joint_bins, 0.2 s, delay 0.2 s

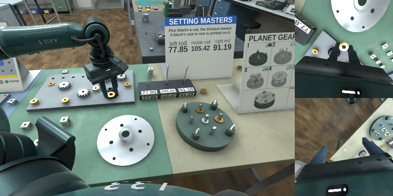R joints -16 134 39 100 -46 96 -147, 382 -291 334, 0 0 -100, 0 100 0, 110. L joints 117 79 -114 120 -84 90 -71, 364 352 108, 0 0 -100, -93 36 0, 28. Torso joints 370. Base. Head 30 43. Camera 101 42 443, 63 37 -69, 51 -86 0

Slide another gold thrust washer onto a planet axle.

128 128 128 128 128 128 128 255 119 94 135 122 132 119 155 43 128 128 128 128 128 128
